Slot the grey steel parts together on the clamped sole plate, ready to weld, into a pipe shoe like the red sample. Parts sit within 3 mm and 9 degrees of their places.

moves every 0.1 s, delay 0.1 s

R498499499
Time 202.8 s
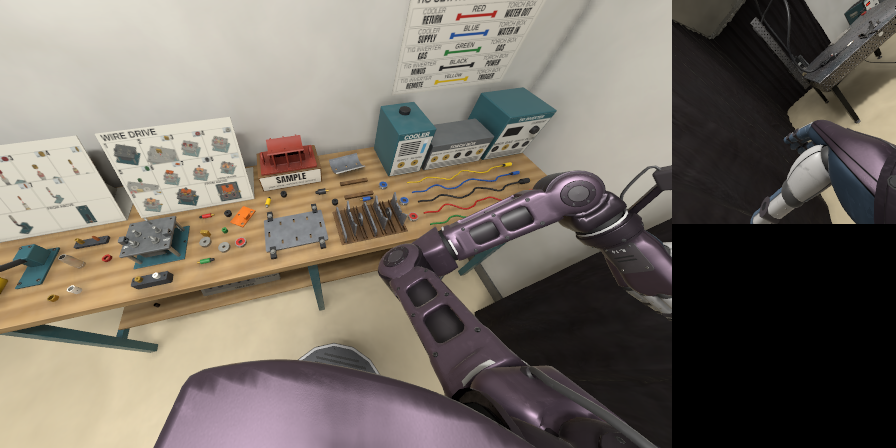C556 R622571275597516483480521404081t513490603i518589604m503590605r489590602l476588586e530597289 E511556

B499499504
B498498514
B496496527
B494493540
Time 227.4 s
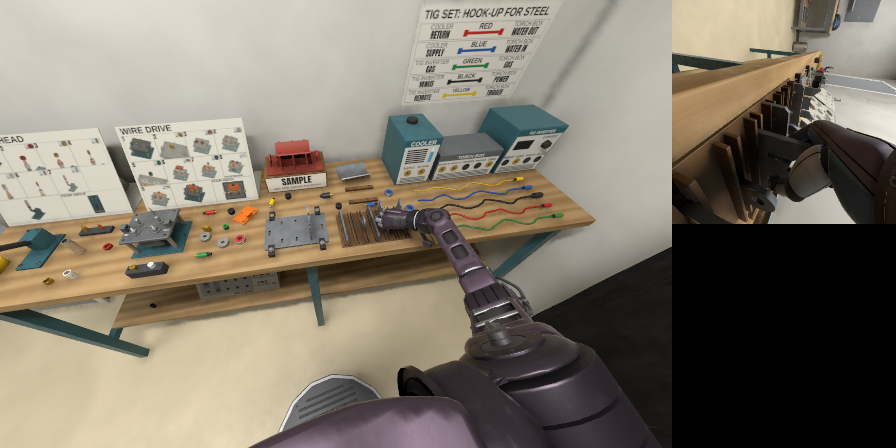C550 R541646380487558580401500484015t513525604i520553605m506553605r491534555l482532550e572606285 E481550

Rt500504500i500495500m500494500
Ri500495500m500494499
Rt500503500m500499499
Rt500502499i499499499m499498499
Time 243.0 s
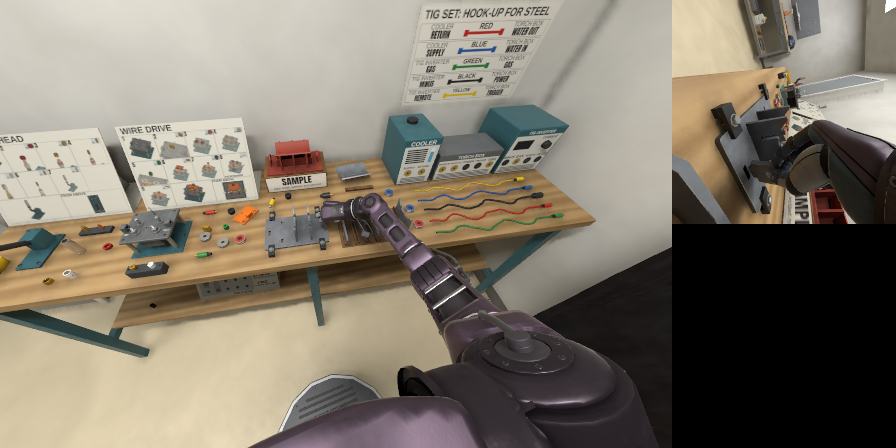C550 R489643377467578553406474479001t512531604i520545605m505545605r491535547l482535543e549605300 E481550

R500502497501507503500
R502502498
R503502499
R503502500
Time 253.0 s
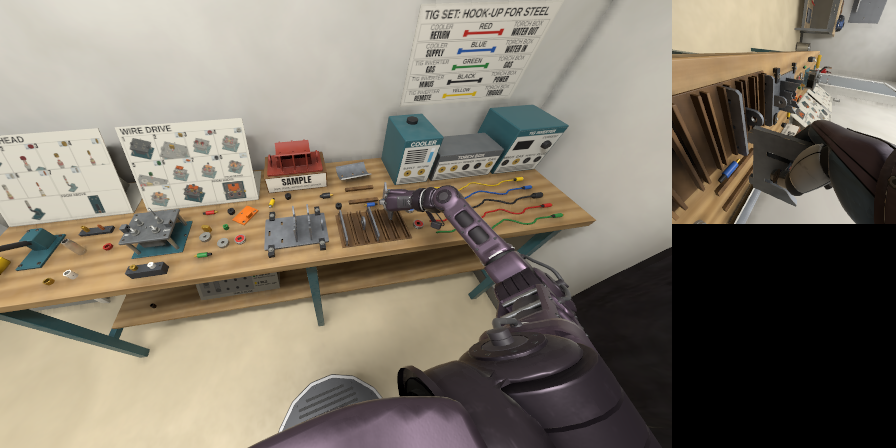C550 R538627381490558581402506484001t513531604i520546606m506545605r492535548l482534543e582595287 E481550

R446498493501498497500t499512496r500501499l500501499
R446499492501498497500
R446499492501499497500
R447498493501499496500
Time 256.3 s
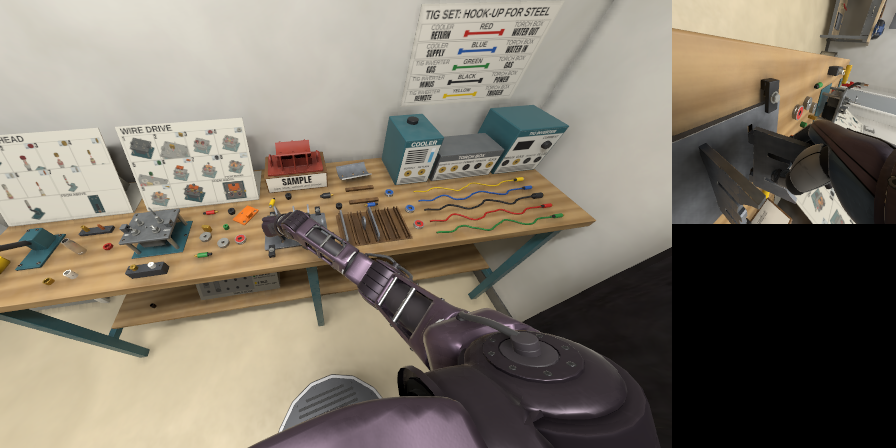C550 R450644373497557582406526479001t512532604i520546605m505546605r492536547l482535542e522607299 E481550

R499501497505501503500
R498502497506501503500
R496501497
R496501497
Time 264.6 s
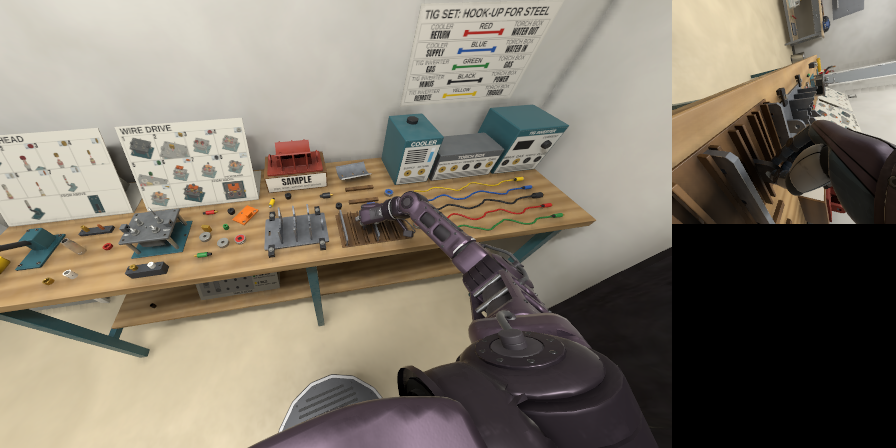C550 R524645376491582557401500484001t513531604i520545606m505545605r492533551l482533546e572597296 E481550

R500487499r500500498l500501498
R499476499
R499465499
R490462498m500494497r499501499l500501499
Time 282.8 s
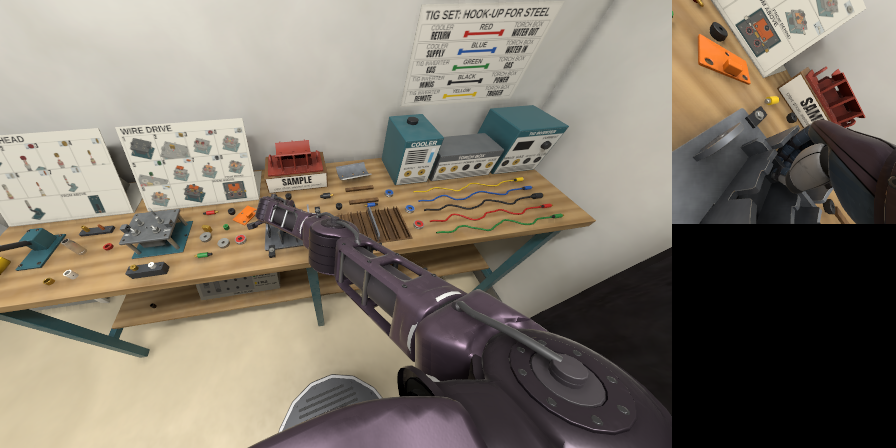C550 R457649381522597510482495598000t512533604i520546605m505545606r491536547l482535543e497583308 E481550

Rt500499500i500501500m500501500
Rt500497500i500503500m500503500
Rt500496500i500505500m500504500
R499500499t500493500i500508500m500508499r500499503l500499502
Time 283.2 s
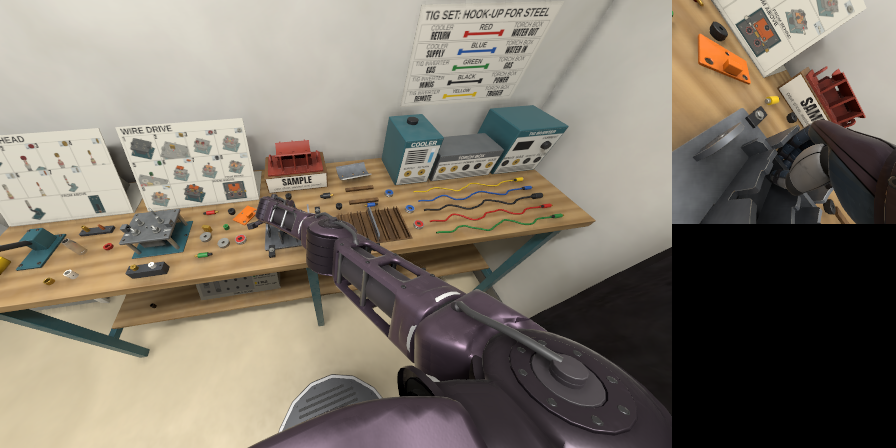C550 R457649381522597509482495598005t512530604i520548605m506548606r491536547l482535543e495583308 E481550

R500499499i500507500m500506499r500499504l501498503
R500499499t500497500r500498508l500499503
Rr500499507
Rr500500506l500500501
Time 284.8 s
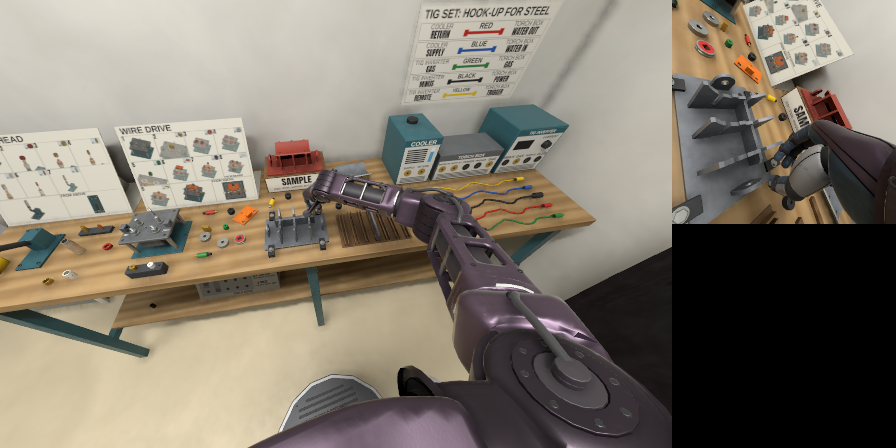C550 R485632378514598513431500573016t512525604i520554606m506553605r491534556l482533549e547579319 E481550

R555499496496469502500
R555499497496469502500
R555499497496469501500
R554499497496468502500
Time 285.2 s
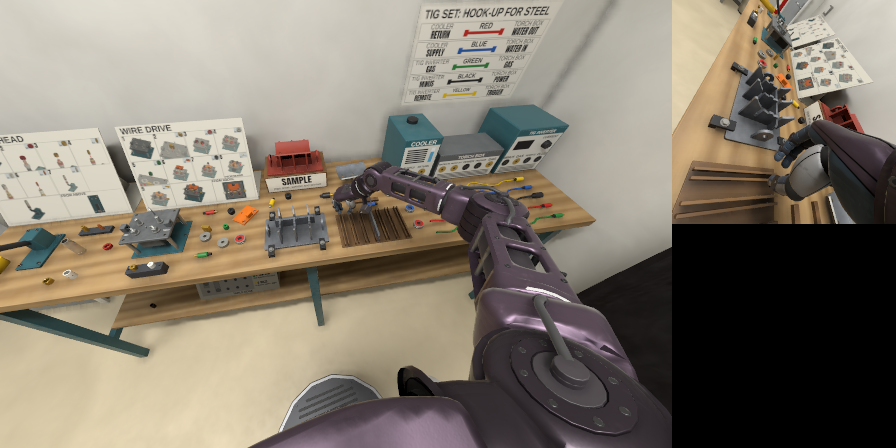C550 R508632376507599512406502535016t512525604i520554606m506553605r491534555l482533549e566574314 E481550

R554501496496468502500
R546508497496472502500e491499504
R535515497497478501500
R521518498498487500500
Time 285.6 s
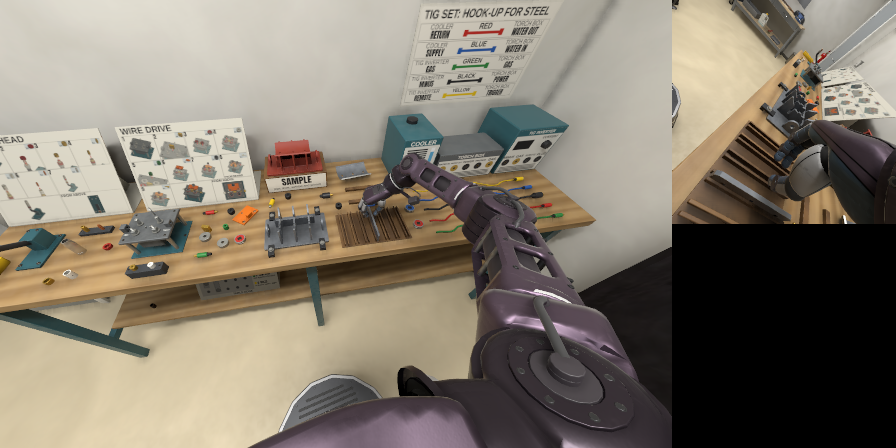C550 R529635375500600508400500493016t512525604i520554606m506553605r491534555l482533549e568574313 E481550

R507518498499495500500
R501512499
hold
hold
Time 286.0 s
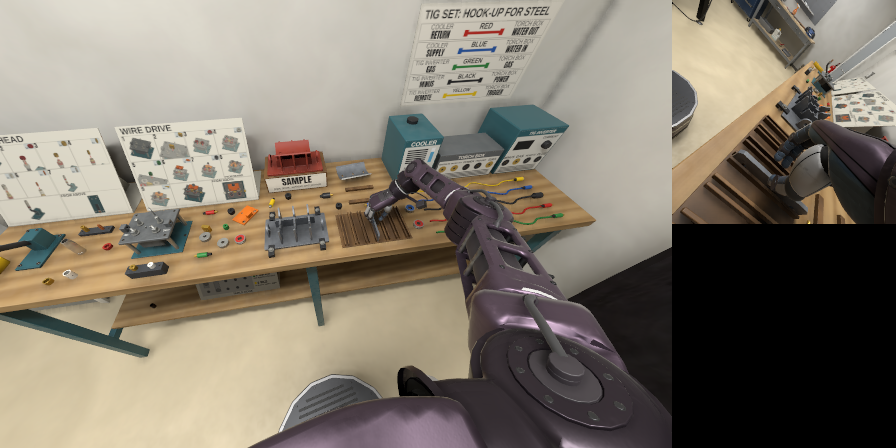C550 R533641374499600507401500485016t512525604i520554606m506553605r491534555l482533549e562577315 E481550

R499500498
hold
hold
R499506499
R498514499
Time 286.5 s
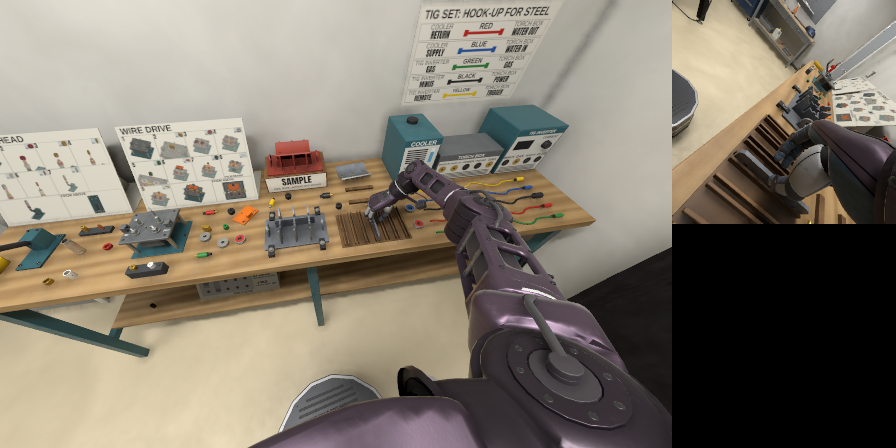C550 R533641374499600507401500485016t512525604i520554606m506553605r491534555l482533549e562577315 E481550

R498518499500500499500
R499517499
R499511499
R499504499500500500500
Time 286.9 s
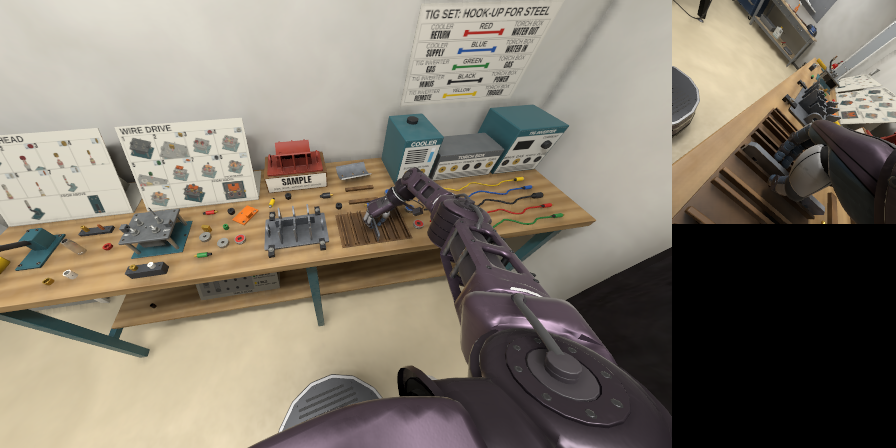C550 R533649374499600507401500485016t512525604i520554606m506553605r491534555l482533549e555580316 E481550

hold
hold
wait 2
Rt500504500i500494500m500496500l500499501
R500499498
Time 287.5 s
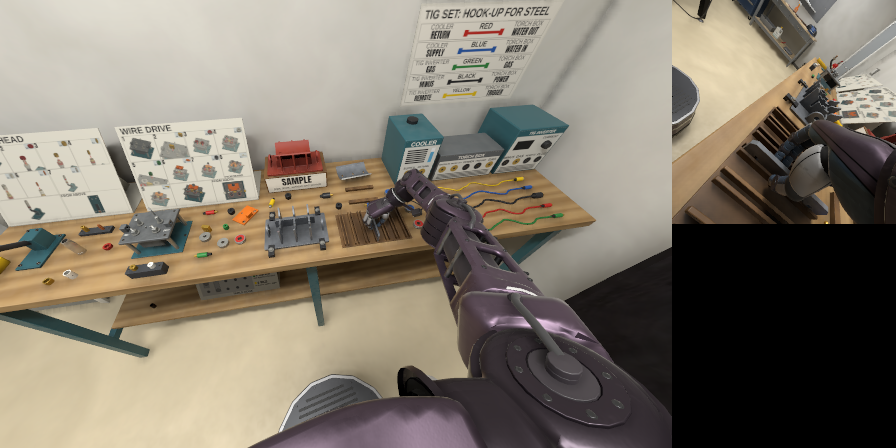C550 R533649375499600507401500485016t512525604i520554606m506553605r491534555l482533549e552581317 E481550

Rt500504500i500494499m500495500
Rt500504500i500494499m500495500
Rt500504500i500495500m500495500
Rt500504500i500498500m500495500
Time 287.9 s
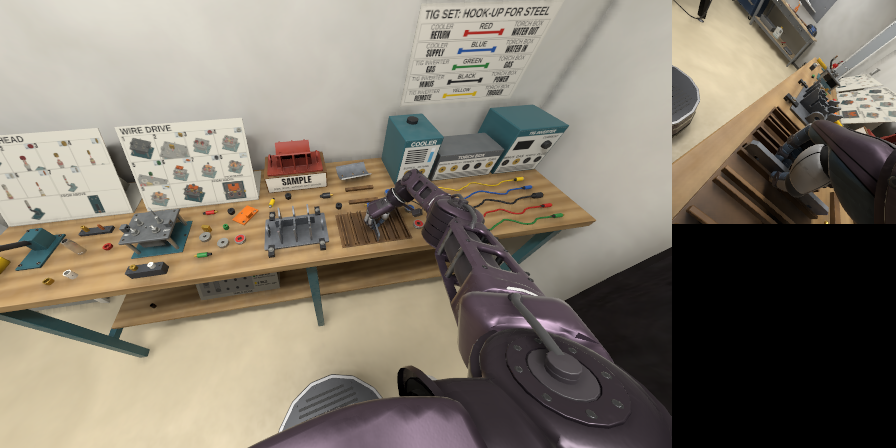C550 R533649374499600507401500485005t513530604i520547605m506548605r491534555l482532550e552581317 E481550

Rt501505499i499498499m499498499
Rt503522490i497490495m499491494r500500498l501501498
Rt505536478i496482491m498483489
Rt507539472i496479488m498480487r500500497
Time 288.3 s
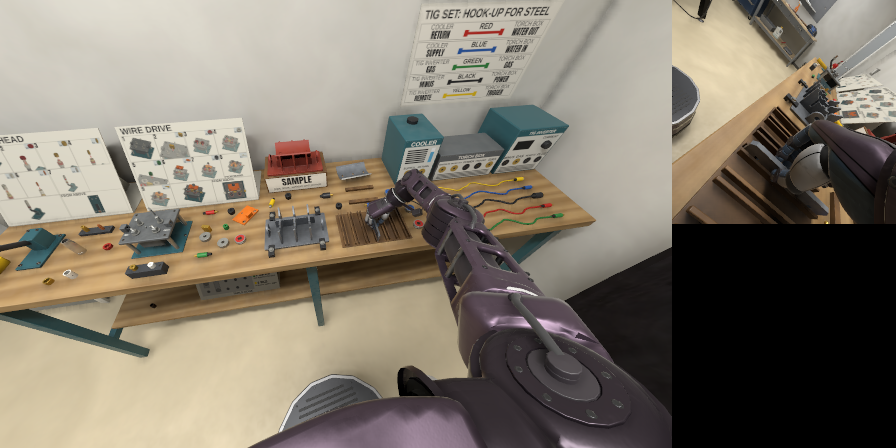C550 R533649374499600507401500485001t513532604i519546605m506546605r491534554l482533549e552581317 E481550

Rt506537474l500500498
Rt507538473i496477487m498479486r500500498
Rt507537474r500500498l500500498
Rr500500498l501501498
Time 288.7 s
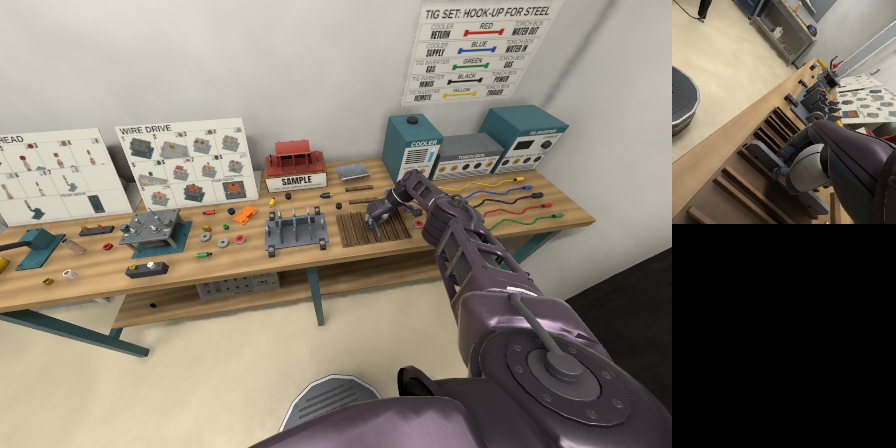C550 R533649374499600507401500485000t513534603i519546605m505546605r492534551l482533546e552581317 E481550

hold
Rr500500498l500500498
hold
hold
Rt506537474r500501498l500501499
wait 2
R499489499
R499480499
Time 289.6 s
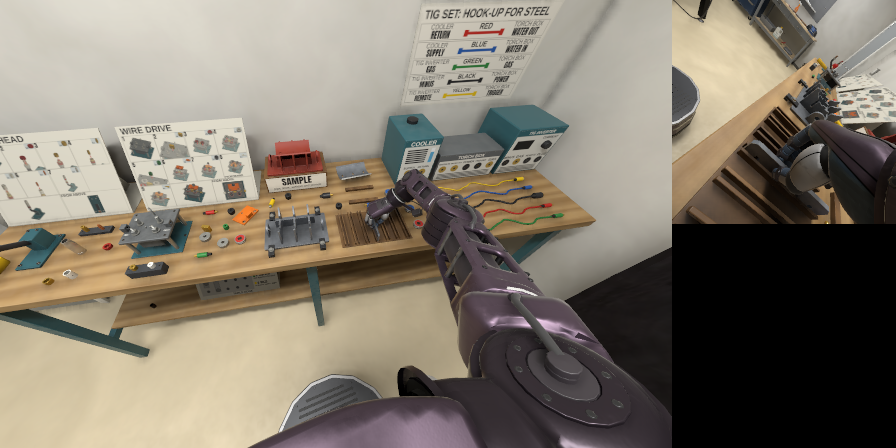C550 R533649374499600507401500485000t512534603i519546605m505546605r492535547l482535543e552581317 E481550

R500468498
R498460497500501500500
R489457497501506500500e530480494
R478460496501513500500e528481493
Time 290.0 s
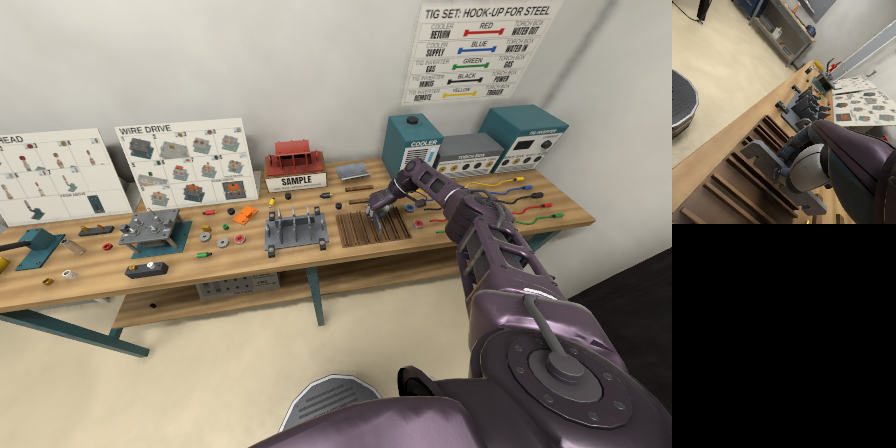C550 R532638374500600507401501486000t512534603i519546605m505546605r492535547l482535543e563576314 E481550

R465474495501521501500e521488493
R456490494501526501500
R452498493502528501500
R451499493502529501500
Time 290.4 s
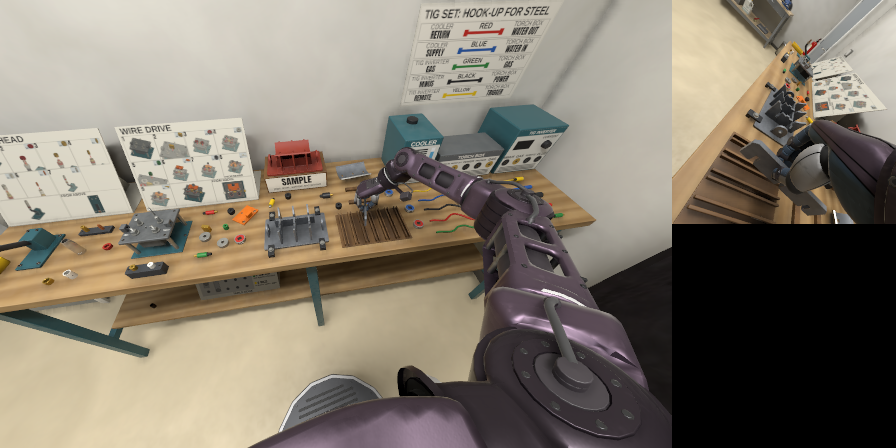C550 R519627373502600508401501513000t512534603i519546605m505546605r492535547l482535543e572570312 E481550

R451498493502529501500
R451498493502528501500
R450498494503528501500
R451499494503529500500
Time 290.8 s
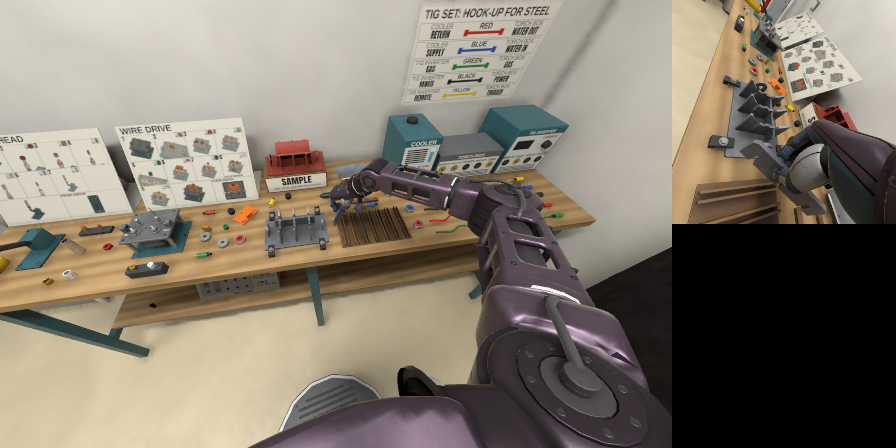C550 R500627371506599509415500552000t512534603i519546605m505546605r492535547l482535543e567570315 E481550

R451499495503530500500
R451499495503529501500
R451498494503529501500e445512507
R453499494502529500500e439509504
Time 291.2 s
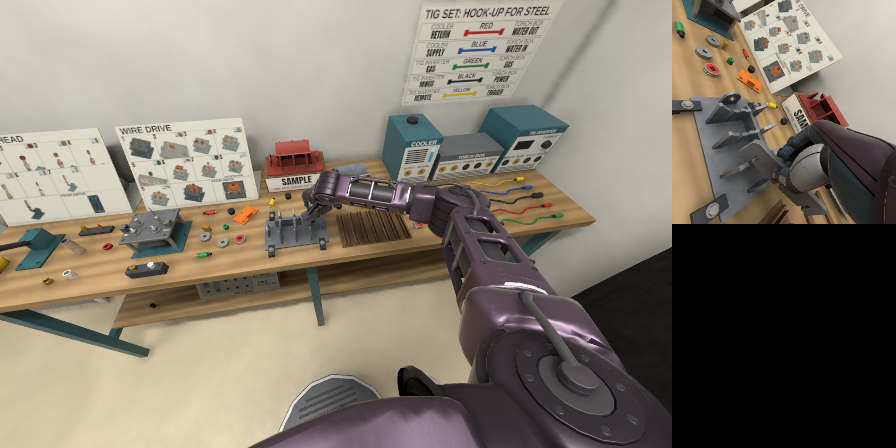C550 R479627370508599509443497582000t512534603i519546605m505546605r492535547l482535543e551575319 E481550

R457504495502526499500e441508499
R464509495501522499500e445504497
R477513496501515499500e463500496
R489513497501508499500e479501496
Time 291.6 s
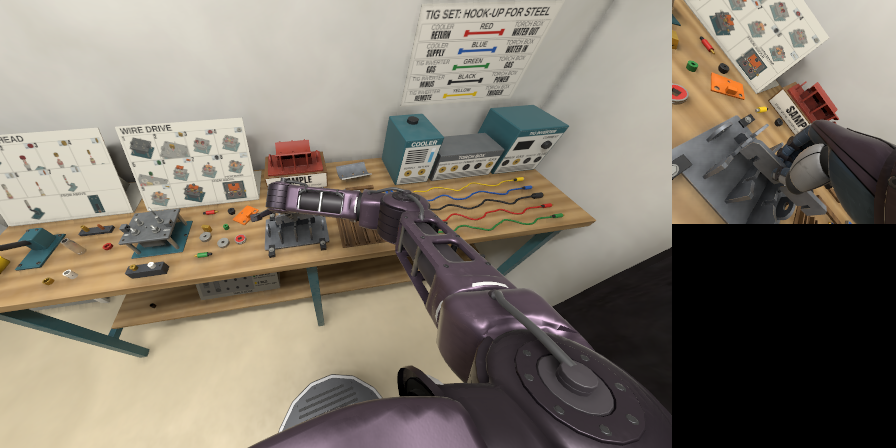C550 R462629368511599507478495597000t512534603i519546605m505546605r492535547l482535543e527578320 E481550

R497508498e492503497
Re498501499
hold
hold
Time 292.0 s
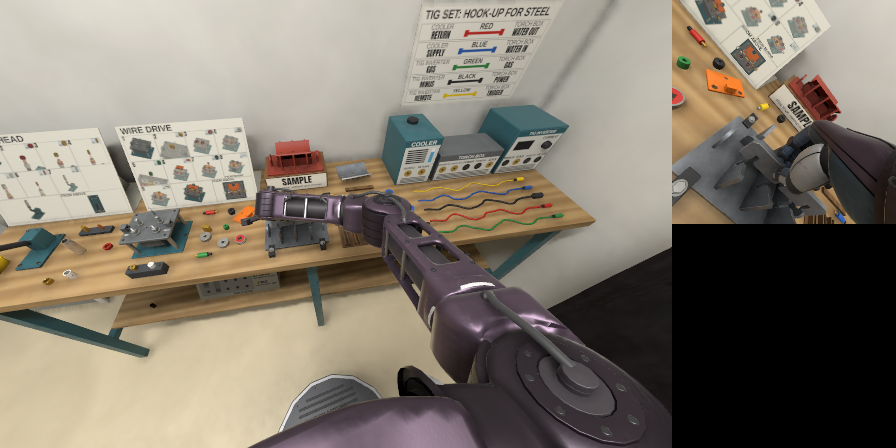C550 R459633368512599507484495599000t512534603i519546605m505546605r492535547l482535543e521579319 E481550

Rt506537475m498478485r500501499
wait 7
R499499499
hold
hold
R499499498
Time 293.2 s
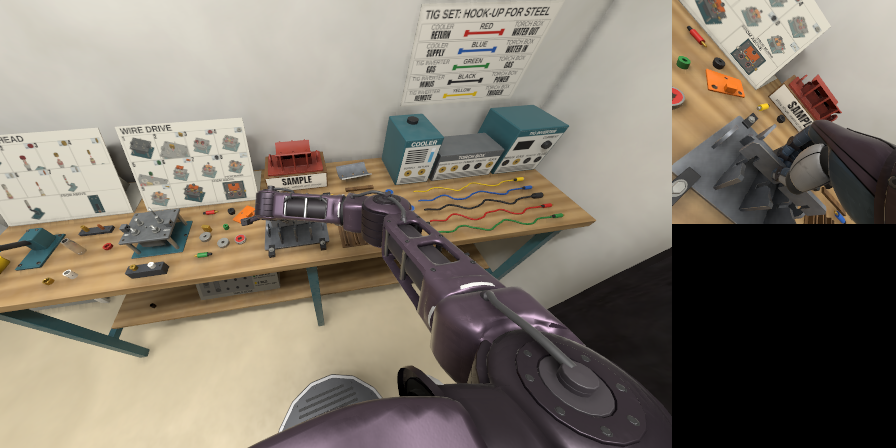C550 R459633368512599507484495599000t512534603i519545605m505546605r492535547l482535543e521579319 E481550

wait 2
R499501499501500500500
R499504499502500500500
R499505499502501501500
R499504499502501501500
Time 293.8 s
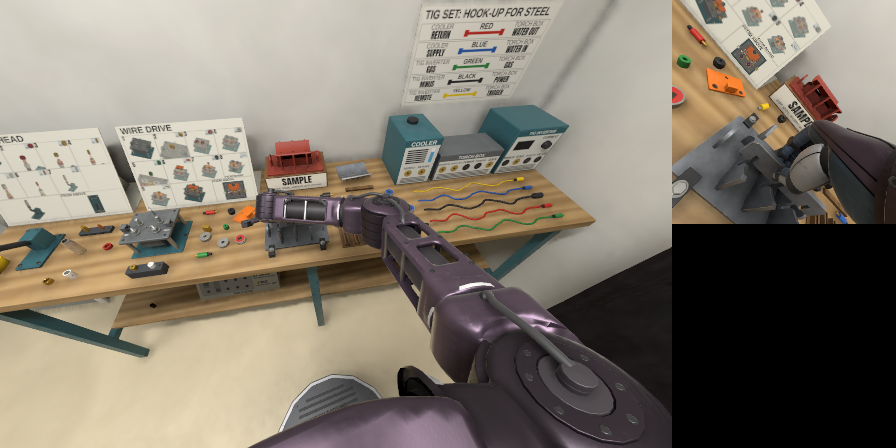C550 R459634368512599509485493599000t512534603i519545605m505546605r492535547l482535543e521579319 E481550

R499504499502500500500
R500505499t505537475r500501500
R500505499
R499504499
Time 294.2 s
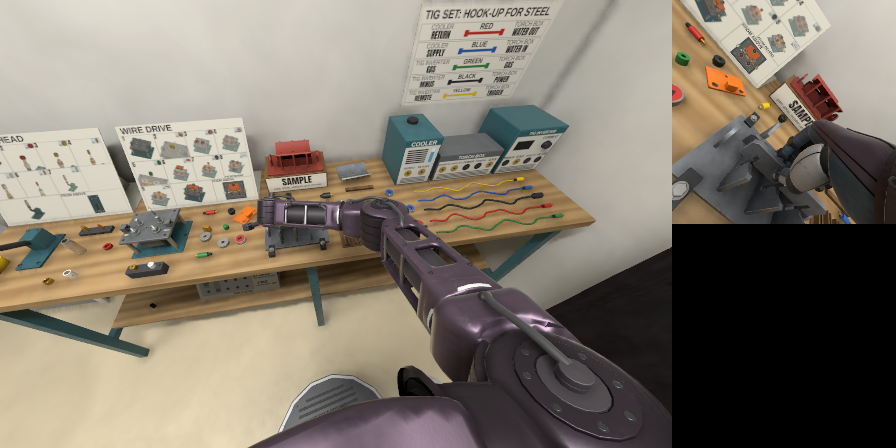C550 R459637368512599510485491598000t512534603i519545605m505546605r492536547l482535543e521581318 E481550

R499504499
R499505499
R500505499
R500504498
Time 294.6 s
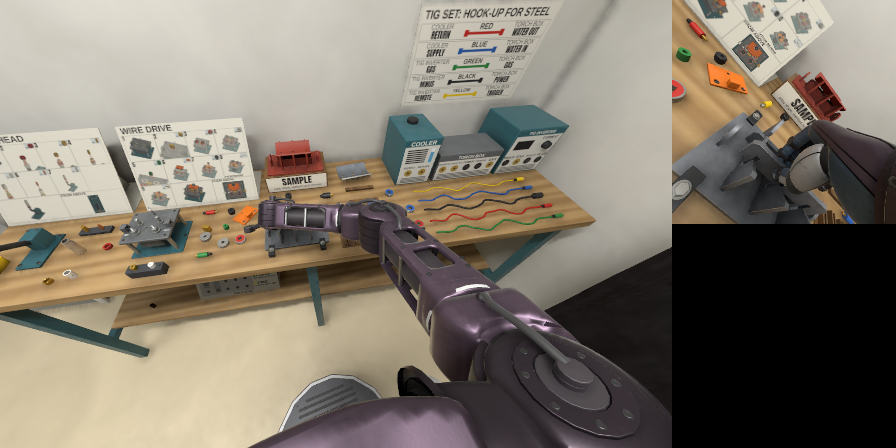C550 R459639369512599510485491598000t512534603i519545605m505546605r492536547l482535543e520582317 E481550

R500503498
R499503498
R499502498
R500501497
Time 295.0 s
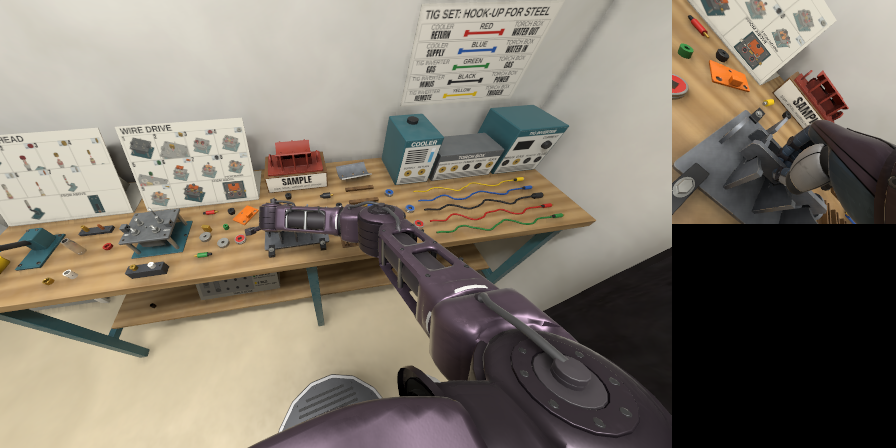C550 R459641368512599510485491598000t512534603i519545605m505546605r492536547l482535543e520583317 E481550

R500500497
R500501498
R499502498
R499502499
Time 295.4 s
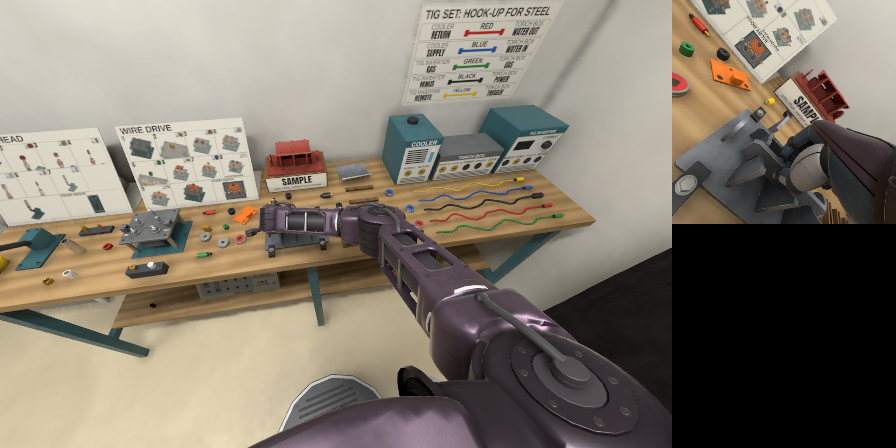C550 R459642368512599510485491598000t512534603i519545605m505546605r492536547l482535543e520584317 E481550

R499502499
R500503499
R500504499
R499505499
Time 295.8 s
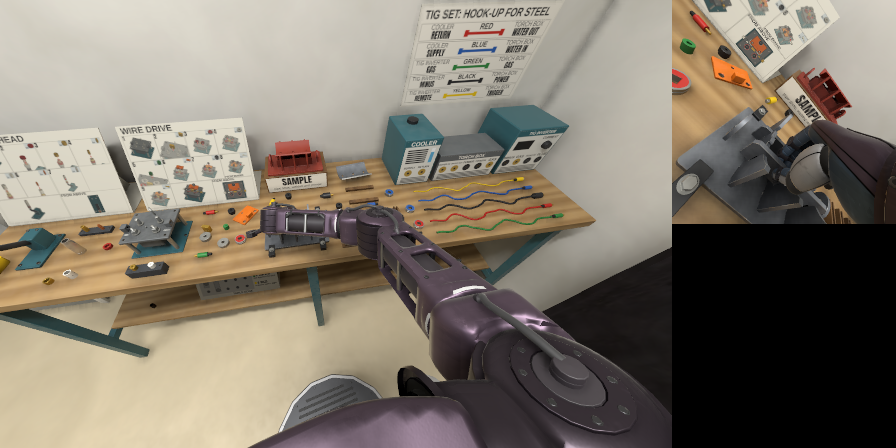C550 R459644368512599510485491598000t512534603i519545605m505546605r492536547l482535543e519585316 E481550

R499505498t505536476i495478487
R499504498
R499504499
R499504498
